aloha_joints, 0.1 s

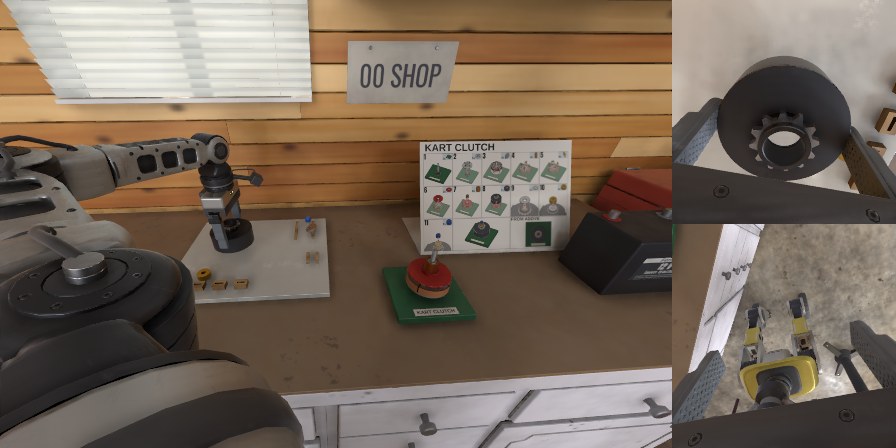R joints 136 28 -84 88 -46 115 -107, 326 -103 433, 0 0 -100, 0 -100 0, 110. L joints 78 107 -86 82 95 -83 -63, 235 651 81, -1 0 -100, -62 -78 1, 101. Torso joints 454. Base. Head 50 33. Camera 97 69 448, 54 64 -54, 77 -64 0
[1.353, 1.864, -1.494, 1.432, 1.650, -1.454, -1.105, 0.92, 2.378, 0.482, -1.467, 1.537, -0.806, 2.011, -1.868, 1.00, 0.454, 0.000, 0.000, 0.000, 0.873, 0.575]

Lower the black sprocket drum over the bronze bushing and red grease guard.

[1.357, 1.868, -1.465, 1.436, 1.644, -1.486, -1.103, 0.82, 2.378, 0.486, -1.467, 1.541, -0.806, 2.010, -1.868, 1.00, 0.455, 0.000, 0.000, 0.000, 0.873, 0.574]
